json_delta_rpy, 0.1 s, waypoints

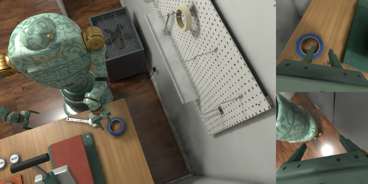R 193 -375 579, 11 46 -88, 89 -45 -12, 110. L 492 149 958, 58 11 -81, 18 -98 0, 45. Camera 779 243 2252, -31 11 -95, 33 94 0

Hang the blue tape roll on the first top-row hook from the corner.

{"right": {"position": {"x": 0.1, "y": -0.1, "z": 0.3}, "rotation": {"roll": -0.1, "pitch": -0.1, "yaw": 0.1}}, "left": {"position": {"x": 12.8, "y": 5.9, "z": -40.0}, "rotation": {"roll": -0.1, "pitch": -0.1, "yaw": 0.2}}}
